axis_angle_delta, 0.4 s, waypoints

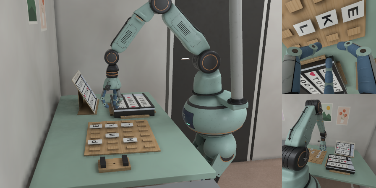R 464 -51 112, 0 -1 -100, 62 -78 1, 41, tips 0 -27 147, 26 14 146, -25 15 146. Base. Camera 612 1329 541, -20 -94 -26, -98 21 0

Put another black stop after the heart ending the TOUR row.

position: 3.1 14.4 0.1; rotation: 0.03 -0.01 1.00 16.9; thumb: 0.0 0.0 0.1; index: 0.0 0.0 0.0; middle: 0.0 0.0 0.0
base: 0.0 0.0 0.0
